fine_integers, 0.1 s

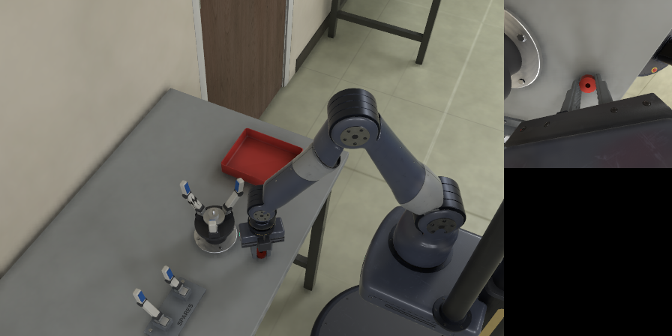R 432 175 17, 0 0 -100, -79 -61 0, 27. Camera 91 885 1315, 29 -57 -77, -89 -46 0
43178,17471,1667,-28187,13830,-3,2679

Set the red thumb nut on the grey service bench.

43162,17504,1694,-28191,13820,-2,4355
